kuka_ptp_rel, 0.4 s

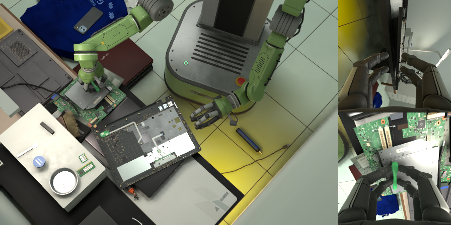R joints 32 13 2 77 144 111 145, 437 -419 48, 0 0 -100, 84 -54 0, 11, tips 19 -12 147, 18 14 146, -18 12 147, -18 -11 147. L joints -6 -23 34 30 143 -56 46, 433 10 30, 72 -67 -20, 14 -14 98, 28, tips 18 22 146, 18 -22 147, -18 -22 147, -18 22 147. Torso joints 391. Camera 1100 86 1671, -37 -11 -92, -35 94 3

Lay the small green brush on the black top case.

R: PTP_REL {A1 -0.09, A2 -0.38, A3 0.43, A4 0.69, A5 -0.51, A6 1.01, A7 -0.43}
R: GRIP(0.0)
R: SET_thumb({thumb_x 0.0, thumb_y 4.7, thumb_z -2.5})
R: SET_index({index_x 0.0, index_y -6.3, index_z -2.9})
R: SET_middle({middle_x 0.0, middle_y -7.6, middle_z -3.6})
R: SET_ring({ring_x 0.0, ring_y 7.5, ring_z -3.6})
L: PTP_REL {A1 0.39, A2 -0.28, A3 0.14, A4 0.12, A5 -0.31, A6 -0.29, A7 0.25}
L: GRIP(28.3)
